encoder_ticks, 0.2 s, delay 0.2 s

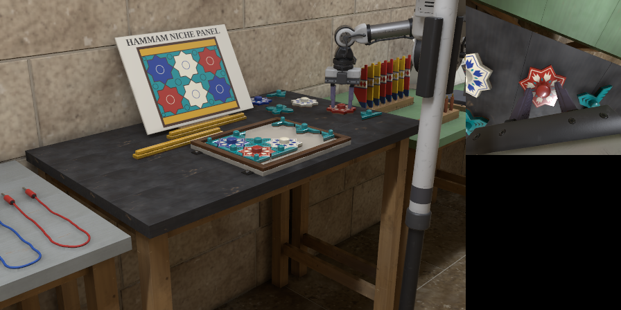R joints 69 97 -96 120 -87 82 -82, 657 -67 24, 0 0 -100, -74 -67 0, 44. Torso joints 618. Base. Camera -694 1164 504, 81 -48 -34, -52 -85 -2
2829,3149,960,3412,1058,2979,1120,44,618,0,0,2048

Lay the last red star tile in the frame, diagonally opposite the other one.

2829,3150,962,3412,1060,2980,1120,24,618,0,0,2048
